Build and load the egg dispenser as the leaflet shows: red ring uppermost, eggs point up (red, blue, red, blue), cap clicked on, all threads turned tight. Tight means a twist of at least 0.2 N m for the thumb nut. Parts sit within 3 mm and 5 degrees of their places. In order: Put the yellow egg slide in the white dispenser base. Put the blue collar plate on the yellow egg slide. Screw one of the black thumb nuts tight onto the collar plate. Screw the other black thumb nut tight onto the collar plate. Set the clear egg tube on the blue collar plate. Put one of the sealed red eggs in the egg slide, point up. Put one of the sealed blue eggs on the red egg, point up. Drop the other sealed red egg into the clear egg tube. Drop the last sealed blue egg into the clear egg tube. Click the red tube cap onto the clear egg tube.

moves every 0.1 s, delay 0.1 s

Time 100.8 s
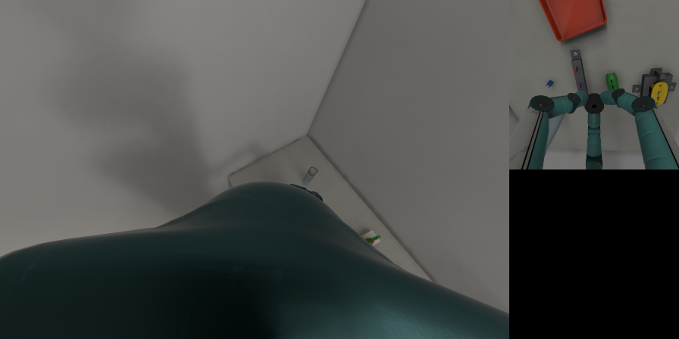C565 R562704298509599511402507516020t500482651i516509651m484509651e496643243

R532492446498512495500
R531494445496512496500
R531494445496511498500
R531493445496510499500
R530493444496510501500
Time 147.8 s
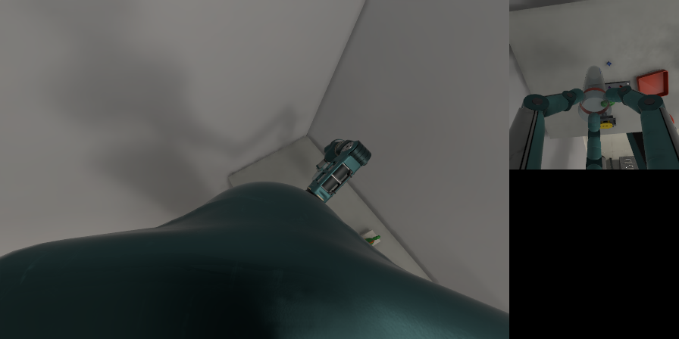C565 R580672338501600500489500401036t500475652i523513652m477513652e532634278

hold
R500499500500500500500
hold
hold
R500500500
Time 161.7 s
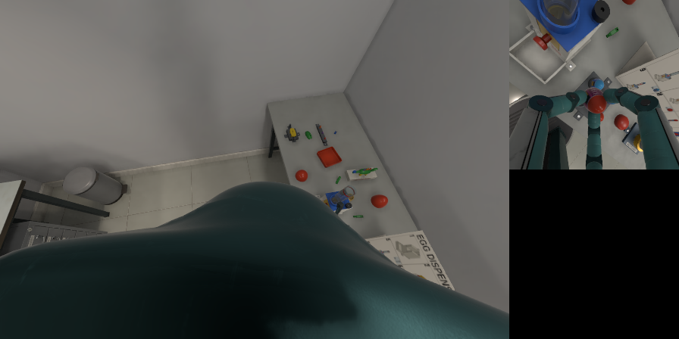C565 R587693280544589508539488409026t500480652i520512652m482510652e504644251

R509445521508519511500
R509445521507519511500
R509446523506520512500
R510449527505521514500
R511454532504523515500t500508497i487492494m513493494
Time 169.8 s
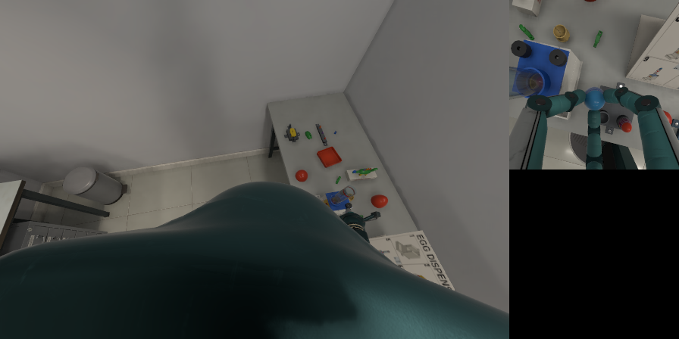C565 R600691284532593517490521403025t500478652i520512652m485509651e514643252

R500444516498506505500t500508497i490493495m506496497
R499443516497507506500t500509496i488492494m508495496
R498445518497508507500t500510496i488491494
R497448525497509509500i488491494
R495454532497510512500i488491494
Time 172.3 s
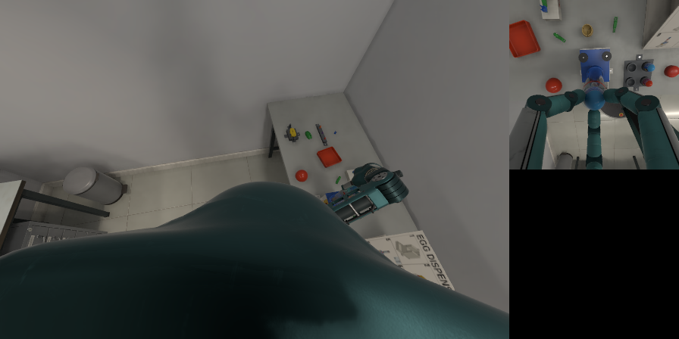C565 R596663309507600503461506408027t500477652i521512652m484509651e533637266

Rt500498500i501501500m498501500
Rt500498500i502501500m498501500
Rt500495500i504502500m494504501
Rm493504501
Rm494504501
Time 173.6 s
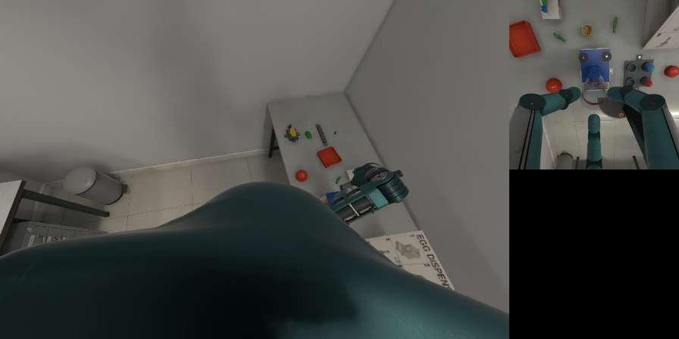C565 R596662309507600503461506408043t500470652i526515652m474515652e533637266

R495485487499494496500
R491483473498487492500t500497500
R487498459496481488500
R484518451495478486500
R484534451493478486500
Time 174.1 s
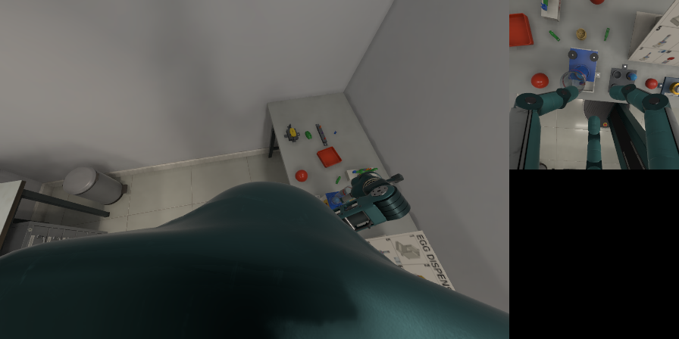C565 R591660294522597502486506401050t500467652i529517652m471517652e523641258

R485541455493479487500
R487546459492481488500
R489549462491482489500
R489551464491483489500
R489551465491484490500
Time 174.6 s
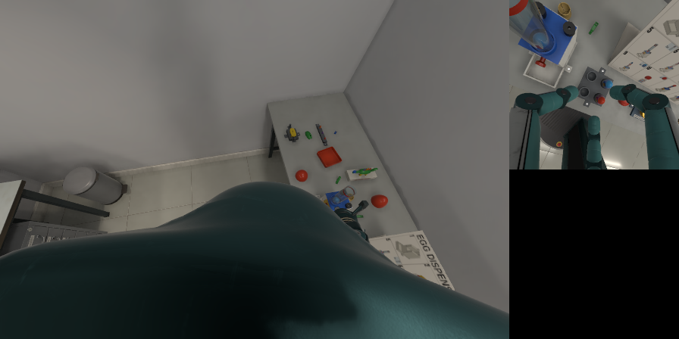C565 R585684272542591501520492402050t500467652i529517652m471517652e500644250

R490551465491485490500
R491551466491485491500
R493549470492486492500
R496545476493488493500
R499534484495492495500
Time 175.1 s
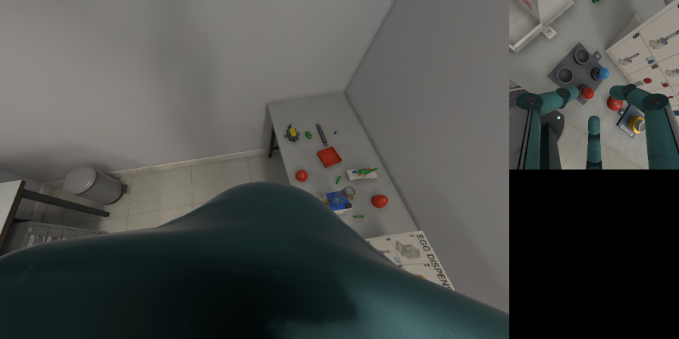C565 R581710256556583502541474413050t500467652i529517652m471517652e494643253

R501521492
R502509497499499499500
hold
hold
hold
R500506500
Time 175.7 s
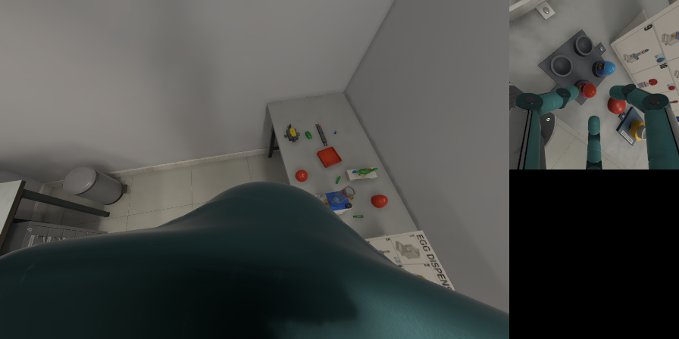C565 R582716254558582502544471415050t500467652i529517652m471517652e495643253

R501512499500500501500
R503518499
R505521499
R506520500
R506517500t500502500i498499500m502499500
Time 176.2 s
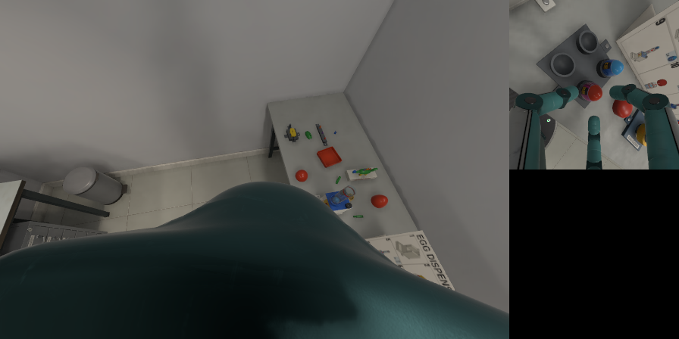C565 R583724253557582502544472415050t500467652i529517652m471517652e501644251

R504513500t500508500i493496500m507496500
R502509500t500512500i490494500m510494500
Rt500512500i490494500m510494500
Rt500502499i496498499m503498499
Rt500502498i493496496m505497497
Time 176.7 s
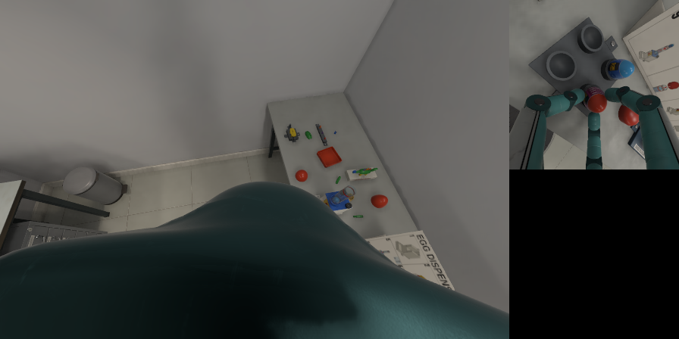C565 R585729253557582502544471415029t500478653i522512653m481511653e504644250

Rt500506496i488493494m508495495
R500501500t500505498i491495496m507496497
Rt500505498i491495496m506496497
Rt500507497i489494495m508495496
R500497501
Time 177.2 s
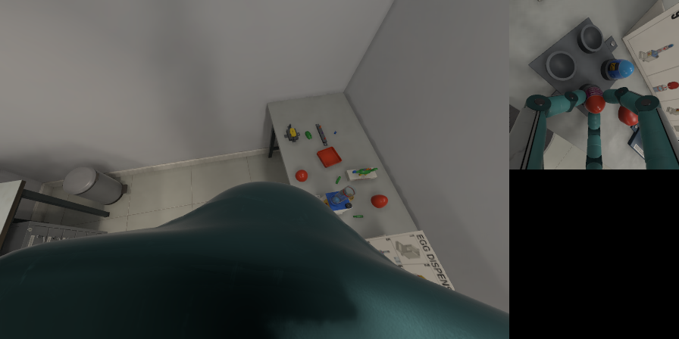C565 R585729253557582502544471415026t500478651i520511651m483510650e504644250

R500493501
R500483501t500505498i492495496m506497497
R501472502t500503499i494496497m503498498
R503458508501503503500
R504447516503508505500t500505498i492495497m505497498
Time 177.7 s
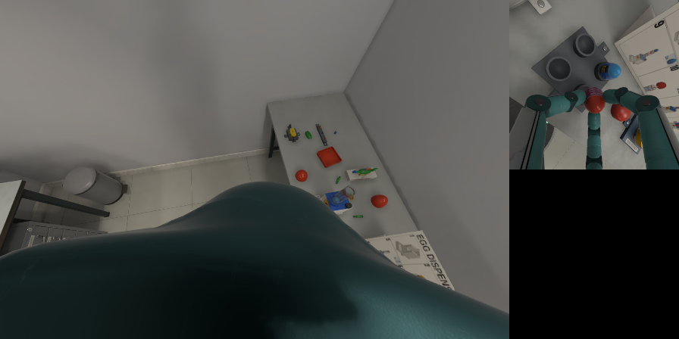C565 R585717255556583501543473414026t500478651i519511651m483510650e499644251

R506443525505511507500t500506497i492495496m506496497
R508444530506512508500t500507497i490494496m507495497
R509446533507514509500
R509447535508515509500i491494496
R509448536508515510500
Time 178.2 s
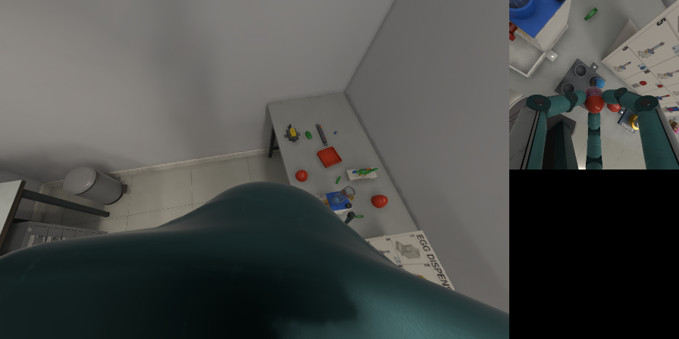C565 R588688270543590499524487404025t500478651i519511651m483510650e503644251

R509449537507515511500i491494495
R508450538507516511500
R508452540507517511500
R509454542507518512500
R509457544506518513500
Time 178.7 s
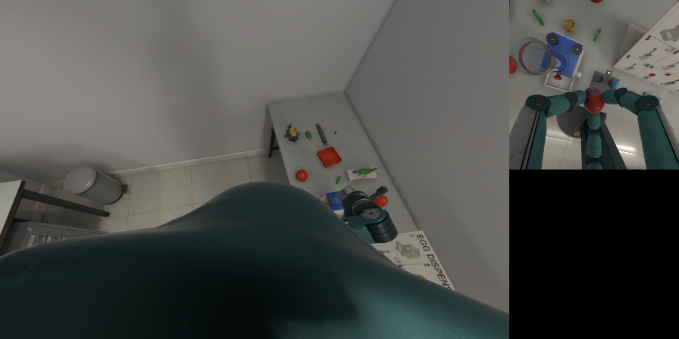C565 R593663290524597500496501400025t500478651i519511651m483510650e524641257

R509465545506518514500
R508474543505518513500
R506489531504513509500
R503501517503507505500t500507497i491494496m506495497
R500505506501503502500i492494496m506495497
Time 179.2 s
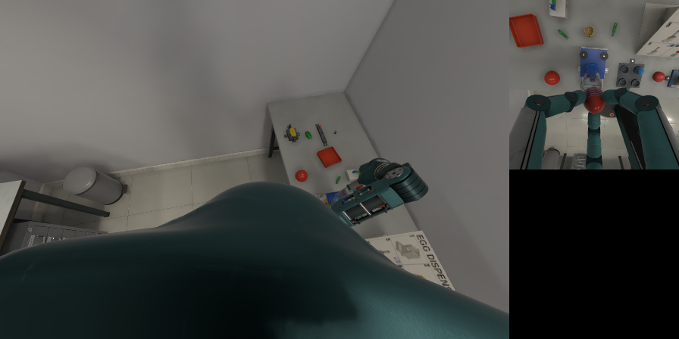C565 R595653308506600503471504405025t500478651i519511651m483510650e538634267

Rt500504499i496496498m502497499
Ri496496498m502497499
R500500499501500500500i496496498m502497499
Rt500504498i495496498m503496498
Ri496496498m503496498
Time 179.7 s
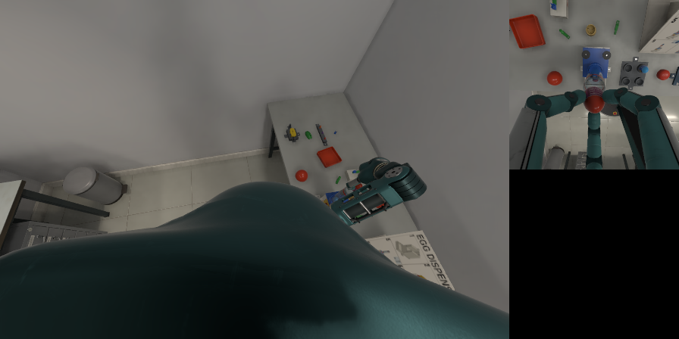C565 R596653309505600504470505405026t500478651i519511651m483510651e538634267

R500501500i495496498m502496498
R500504500i495495498m502496499
R499508500i495495498m502496499
R500512501i495495498m502496499
R500515501i496495497m503496498
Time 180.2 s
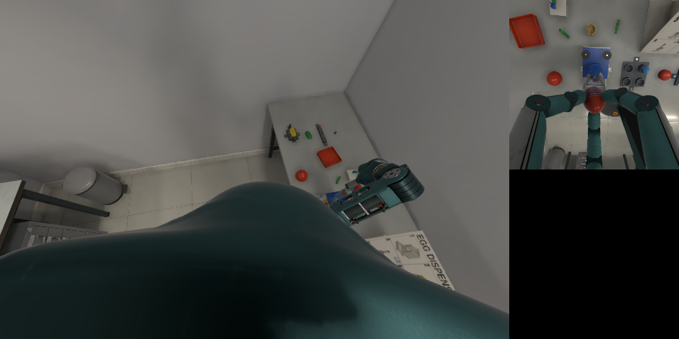C565 R596656309505600504469505405026t500478651i519511651m483510651e537635267

R500516500i496495497m502496498
R499514500i496495497m502496498
R500510500i496495498m502496498
R500507500t500503499i497497499m502497499
Rt500501500i499499500m501499500
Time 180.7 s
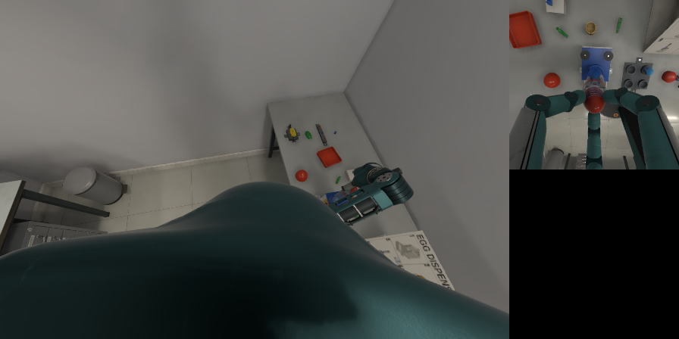C565 R596662309505600504470505405026t500478651i519511651m483510650e534636266

Rt500499500i501500500m499500500
Rt500499500m499501500
Rt500498500i502501500m498501500
Rt500497500i502501500m498501500
Rt500496500i503502500m496503500
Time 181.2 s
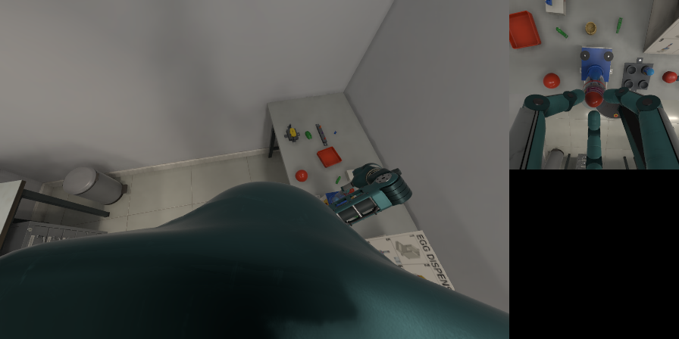C565 R596663309505600504470505405031t500475651i521512651m481511651e534636265

Rt500496500i503502500m495503501
Rt500497501i503502501m495503502
Rt500498501
Ri502501501m498501501
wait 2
R500497500
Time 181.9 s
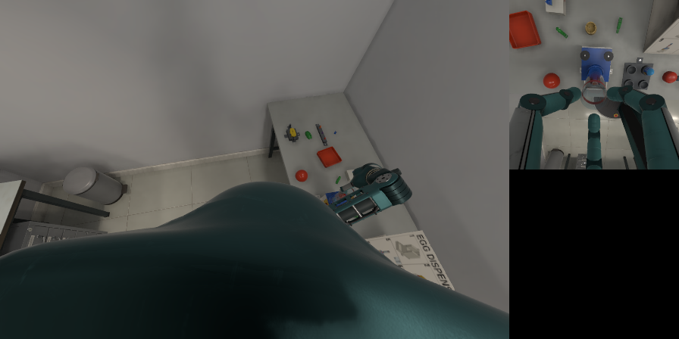C565 R596663309505600504470505405042t500471652i525515652m475514652e534636265

R500493498500499499500t500497500i503502500m497502500
R500487486500496496500t500496500m496502500
R501486471500491492500
R501499456500486488500
R500516448499483486500
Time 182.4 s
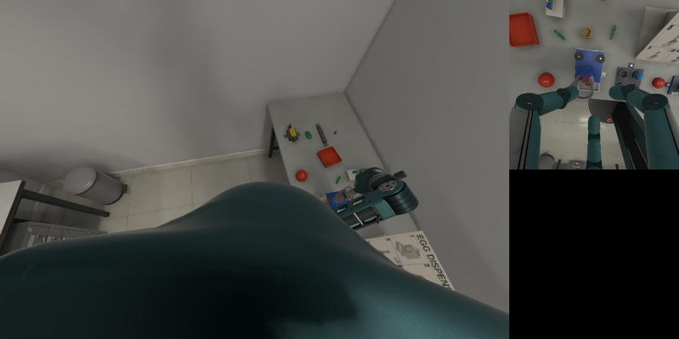C565 R596659298516599505482508402049t500467652i528516652m471517652e531638260

R499531449498482485500
R499539454496482485500
R499546461493483486500
R499550467491483487500
R498553470489483489500
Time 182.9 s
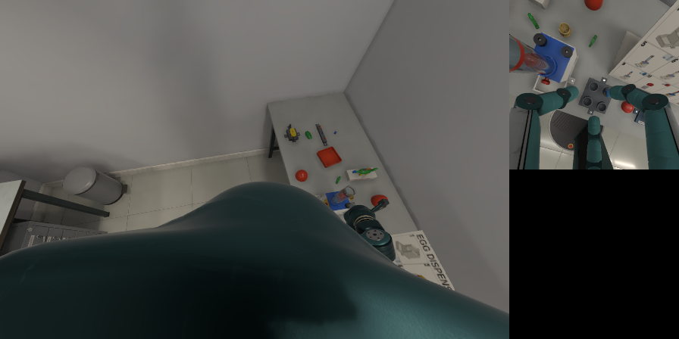C565 R596679276538592506515500401050t500467652i528516652m471517652e513643251

R498553470488484489500
R498552469489484489500
R498551468489484490500
R498547471490486491500
R499542476492488492500
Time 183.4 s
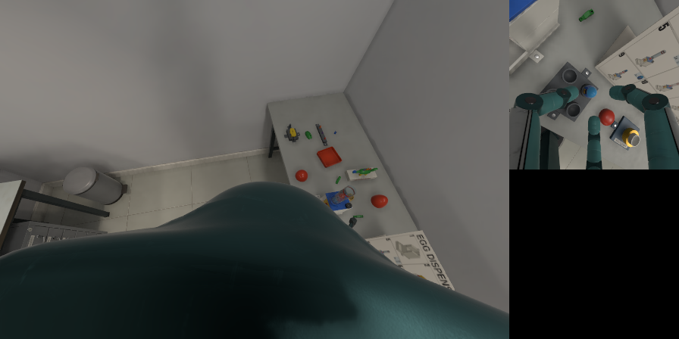C565 R596706260553585502540477411050t500467652i528516652m471517652e507644250

R501531485495492494500
R503519493
R502509498499499499500
hold
hold
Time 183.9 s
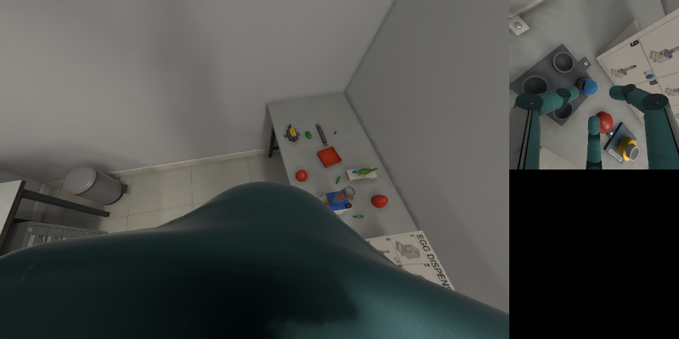C565 R596716255558582503545471416050t500467652i528516652m471517652e509644250

hold
R502505501
R505511501
R507517502500500501500
R508520501
R507521501
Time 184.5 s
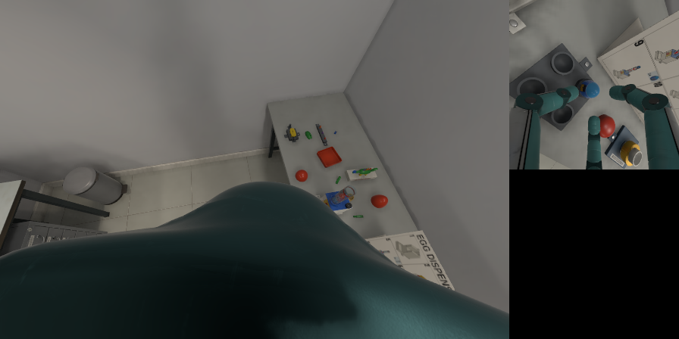C565 R598721256557582503545472415050t500467652i528516652m471517652e514643249

R506518501t500502500i498499500m502499500
R504513501t500508500i493496500m507496500
R503508500t500512500i490494500m510494500
R501504500t500512500i489494500m510494500
Rt500502500i496498499m503498499
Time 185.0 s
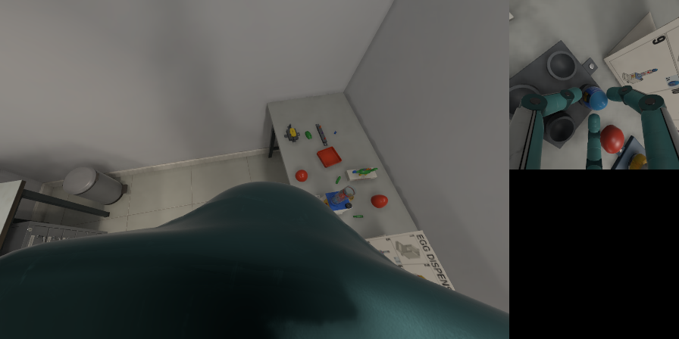C565 R601729256557582503545471416033t500476652i522513653m478513653e520642248

R499501500t500503498i493496496m505497497
Rt500507496i488493493m509495495
Ri489494495
Rt500507497i489494495m508495496
R500500500i488493495m508495496
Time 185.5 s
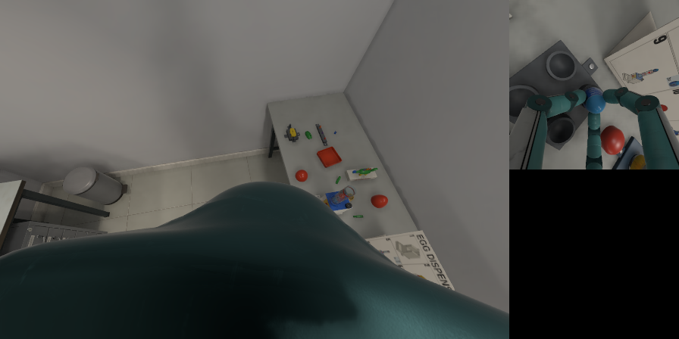C565 R601729256557582503545471416026t500478651i520511652m483510651e520642248

R500497500t500507497
R500493500
R500484500t500504498i494496497m504498498
R501474501t500505498m505497498
R501460509502504503500t500504498i497497498m503498499
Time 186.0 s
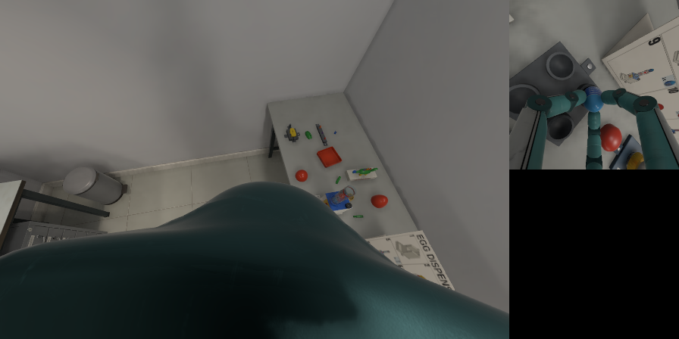C565 R601724256557582503545472416024t500478651i517510651m483510650e516643249

R501449518504508506500t500505498i495496498m504497498
R500445525506512507500t500506497i493495497m506496497
R500445529508514509500t500507497i492494496m507495496
R500446532509515510500m507495497
R500446532509515509500t500507497i492495496m507495497
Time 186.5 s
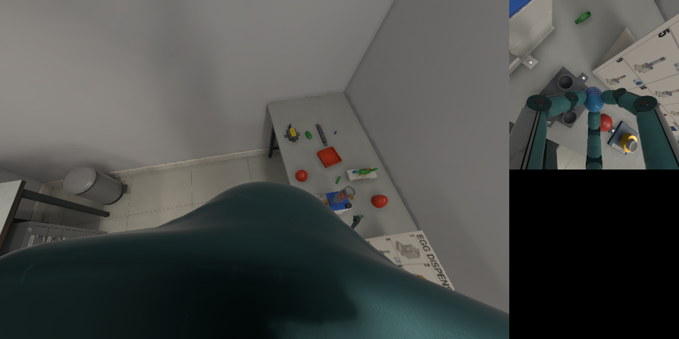C565 R601698267547588501532485406024t500479651i517510651m483510650e514643251

R498447532509516510500i492494496m506495497
R498447532508516510500i493494496m506494496
R498447534507517511500i493494496m506494496
R497449535507517512500i493494496m506494497
R497453539506518513500i493494496m506494497
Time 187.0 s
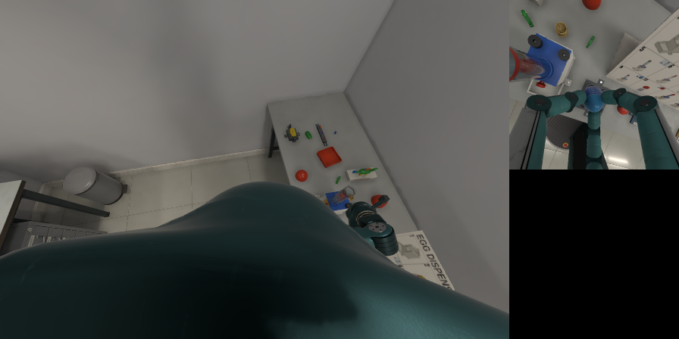C565 R599670284531595502504501400023t500479651i517510651m484509650e524641255

R496457542505518514500i493494496m506494497
R496465544504517514500i493494497m506494497
R495474542503516513500i493494497m506494497
R496489531502512509500i493494497m506493497
R497501518501507505500i493494496m506493496
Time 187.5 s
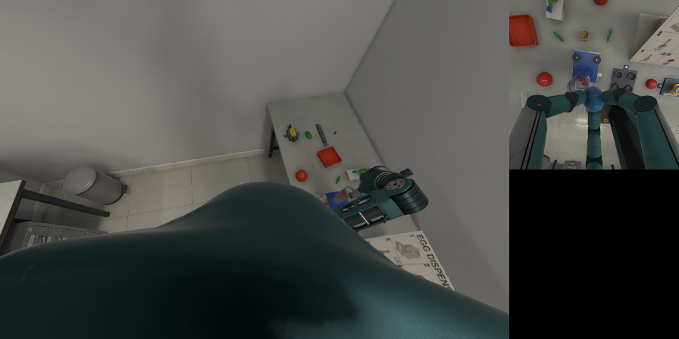C565 R596652306509600503473505404024t500479651i517510651m484510650e538634267

R498505507501503502500t500506498i495495497m504494498
R499502501t500504498i497496498m502496498
Ri497496498m501496498
Rt500505498i497496498m502495498
R500501500i497496498m502495498
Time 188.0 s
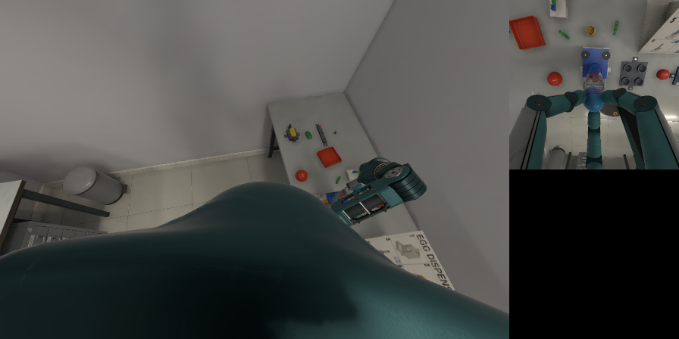C565 R596653309506600504469505405024t500479651i518510651m483510650e538634267

R500504501i497496498m502495499
R500508501i497496498m502495499
R500512501i497496498m502495498
R500515500i497496498m502495498
R500516500i498496498m502495498
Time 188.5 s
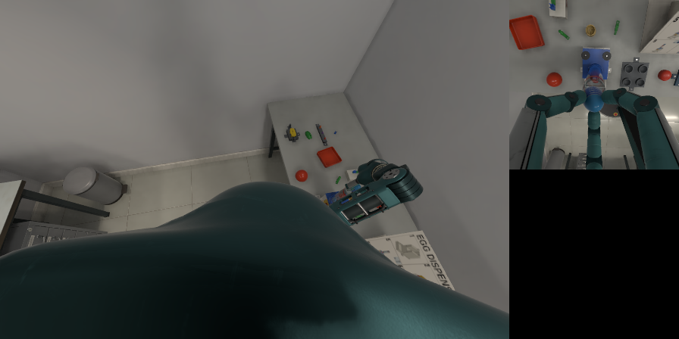C565 R596657309506600504469505405024t500479651i518510651m483510650e536635266

R500515500i498496499m502495499
R500511500i498496499m502495499
R500506500t500504498i498497499m501496499
R500503500t500501499i499499499m501499499
Rt500499500i500500499m499500500
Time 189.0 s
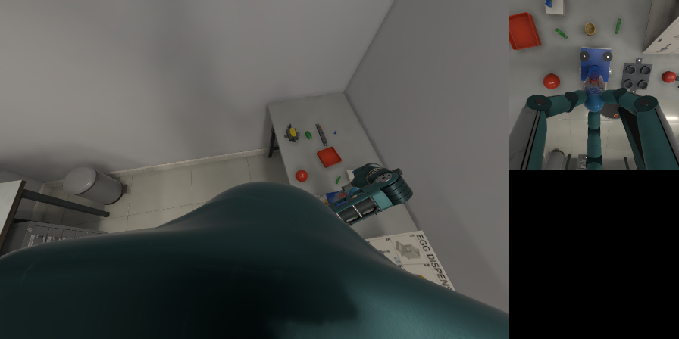C565 R596662309506600504469505405025t500479651i518510651m483510651e534636265

Rt500499500i501501500m499501500
Rt500498500i502501500m498501500
Rt500497500i502501500m498501500
Rt500496501i504502501m496503501
Rt500496501i505503501m495503501
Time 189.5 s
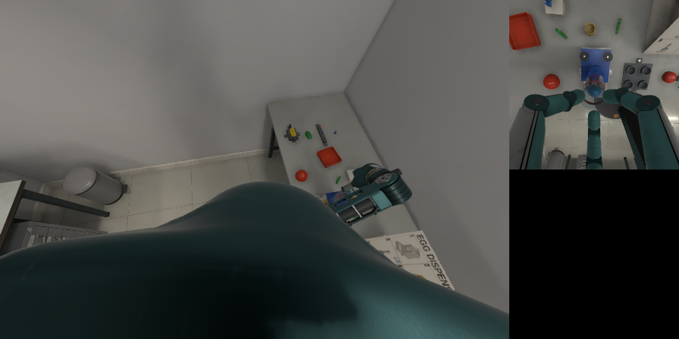C565 R596663309506600504469505405030t500475651i520512651m481511651e534637265

Rt500496501m495503501
Ri503502501m496502501
hold
hold
R500497500
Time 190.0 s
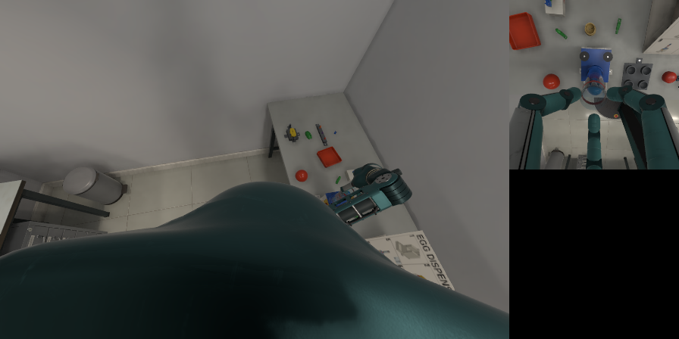C565 R596663309506600504469505405041t500471652i525515652m475514652e534637265

R500493498500501500500t500497500i503502500m497502500
R502487489501505499500t500491500i508505500m492505500
R504486476501509498500t500487500i511506500m489506500
R505500462502514497500
R505517453502518496500t500495500
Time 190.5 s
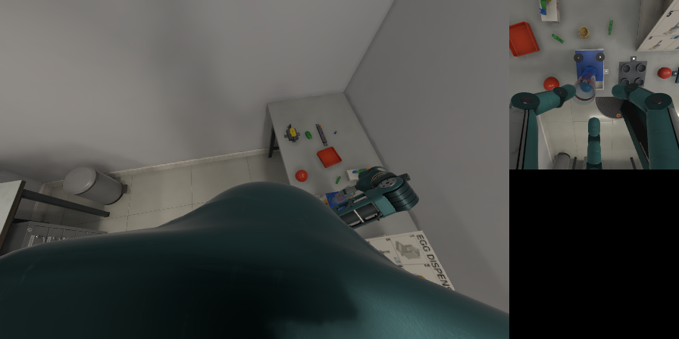C565 R597659300509599505458508410064t500459652i535520653m465520652e532638261

R505529451503520497500
R505534453503520497500
R505537454502521498500
R505538455501521499500
R505539456501520500500
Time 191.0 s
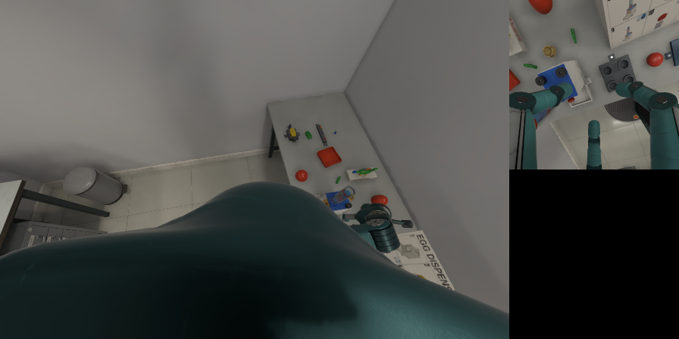C565 R600676275514599505428514432068t500458652i537521653m464521652e517643252

R505539456501520501500
R505539456501521503500
R504539456500521504500
R503539456500520505500
R503539457500519505500
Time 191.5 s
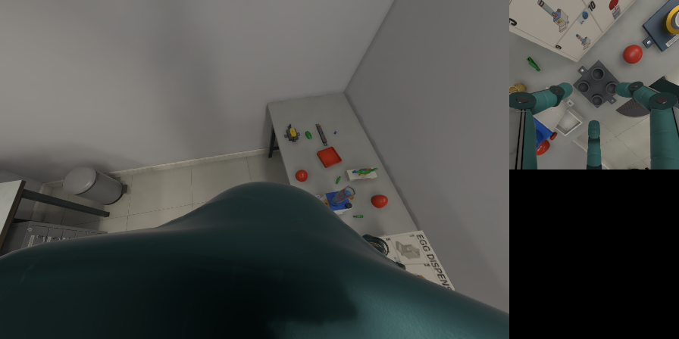C565 R602697252510600503408510463068t500458652i537521653m464521652e515643250

R503539457499518505500
R503539458499518505500
R503538463499516505500
R502534470499513504500
R501526481499507502500
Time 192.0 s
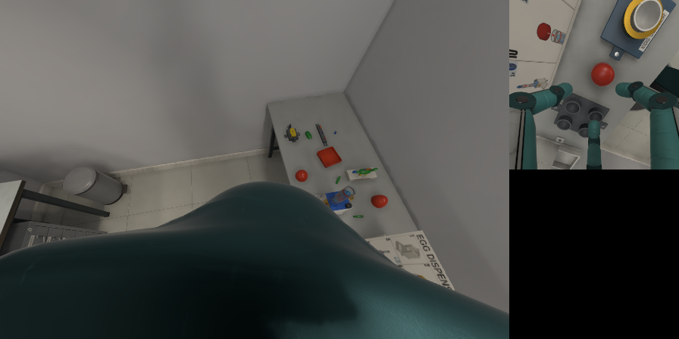C565 R603717232500600501400501492068t500458652i537521653m464521652e524641245

R501518491499503501500
R500509497499501500500
hold
hold
hold
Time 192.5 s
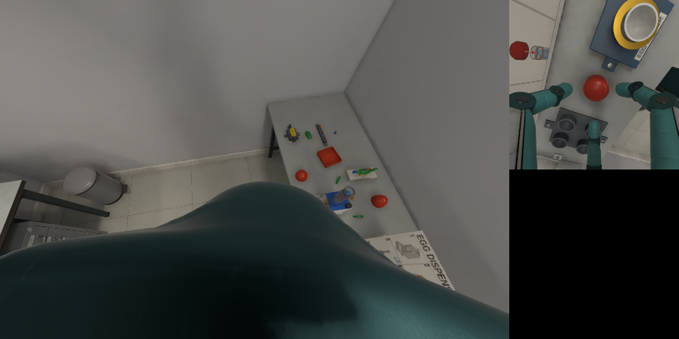C565 R603722229500600500400500495068t500458652i537521653m464521652e526640244

R498505501
R497512501
R496518501
R498521501500501499500t500502500i497498500m502499500
R499522501t500508500i492496500m507496500
